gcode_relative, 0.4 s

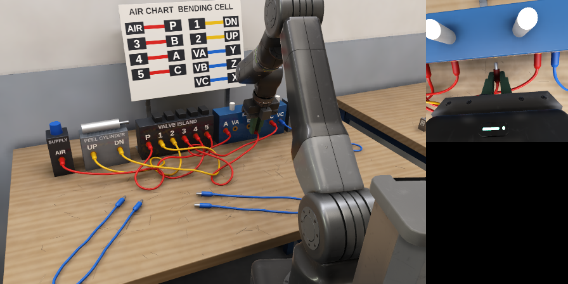R 716 37 63, 24 9 -97, 33 -94 0, 12. Base. Camera -433 259 642, 88 -6 -48, -6 -100 2

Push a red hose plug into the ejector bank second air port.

G91 G1 X15.6 Y5.3 Z1.1 A-0.1 B-0.2 C0.8 S0.0
